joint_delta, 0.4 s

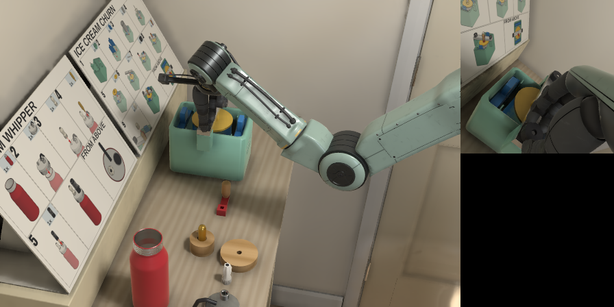R joints -2 36 87 -38 -107 59, 715 -94 193, 2 -1 -100, 29 -96 2, 21, tips 19 35 148, 31 76 150, 8 74 149, -13 52 68. Torso joints 717. Camera 185 1074 1068, 29 -74 -60, -92 -40 4

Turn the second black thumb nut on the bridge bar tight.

R492528448469466578504t500498500i500502500m500502500r500499500
